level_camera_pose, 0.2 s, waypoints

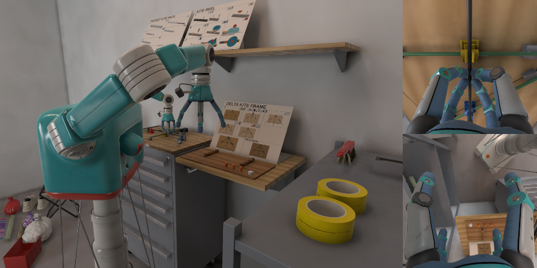R -2 162 802, 0 100 0, 2 0 100, 126, tips 0 -73 123, 72 0 123, 0 72 123, -72 0 123. L -213 377 1608, 0 100 0, -6 0 100, 10, tips 0 11 121, 12 0 121, 0 -12 121, -12 0 122. Base. Camera 431, 0 24 97, 100 0 0
R500540451500600500502500600126t500500500i500500500m500500500r500500500 L447594652500600500494500600010t500500500i500500500m500500500r500500500 B500500500

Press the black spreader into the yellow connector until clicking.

L447594652500600500494499600013t500502500i503500500m500497500r499500500 B501500500
